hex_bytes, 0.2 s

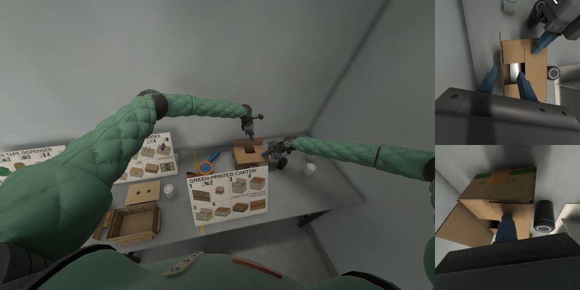R 310 773 616, -51 82 25, 9 35 -93, 0. L 234 687 707, 38 92 -3, -16 3 -99, 43. Base. Camera 1673, 0 74 67, 100 0 0

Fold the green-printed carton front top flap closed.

800800800800800800FF37EF7AD8418898486139B0800800800
